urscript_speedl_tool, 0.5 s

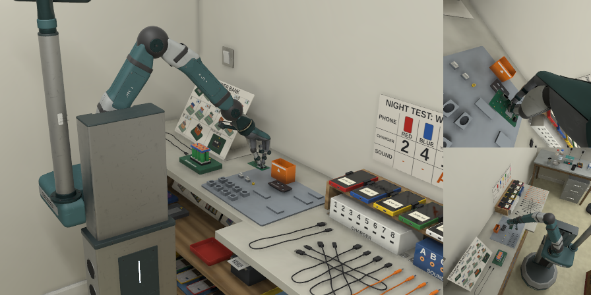R 146 820 1875, 12 98 -17, 82 0 57, 0, tips 15 38 125, 17 55 126, 7 45 64. Base. Camera 960, 0 38 93, 100 0 0

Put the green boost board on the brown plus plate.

speedl(in_tool([0.000, 0.000, 0.000, 0.00, 0.00, 0.00]), a=5)
rq_move(255)
set_thumb([0.000, 0.000, 0.000])
set_index([0.000, 0.000, 0.000])
set_middle([0.000, 0.000, 0.002])
set_base([0.023, 0.000, 0.000])
